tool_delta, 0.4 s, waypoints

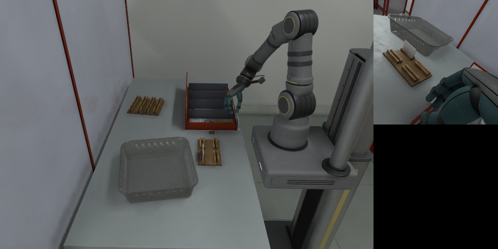R 205 632 1057, 7 94 -34, -95 -4 -31, 14, tips 12 26 105, 20 53 106, 5 53 105. Base. Camera 731, 0 55 83, 100 0 0

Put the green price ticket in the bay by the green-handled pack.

R533543502520495436501t500499500i500500500m500500500 B500500500
